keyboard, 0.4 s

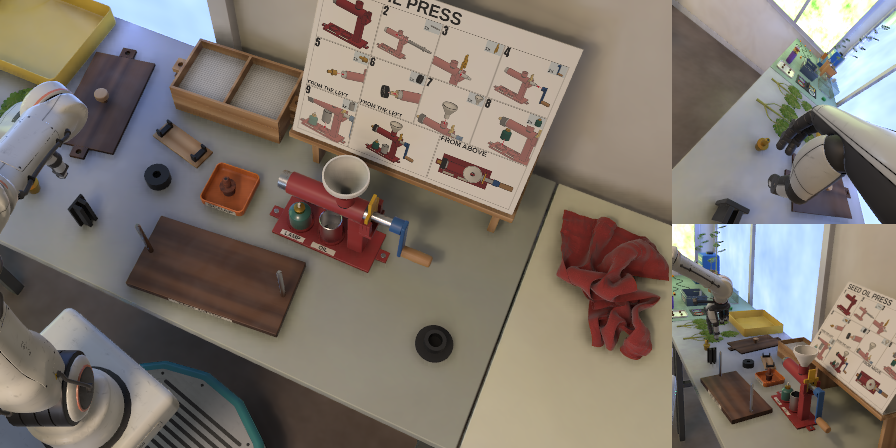R -586 1196 752, 2 100 6, -87 -1 50, 48, tips 21 32 177, 33 101 178, 9 101 178, -14 57 94, -30 55 85. Base. Camera 1307, 0 89 46, 100 0 0

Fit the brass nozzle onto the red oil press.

> a54 f13 s1 k3 q6
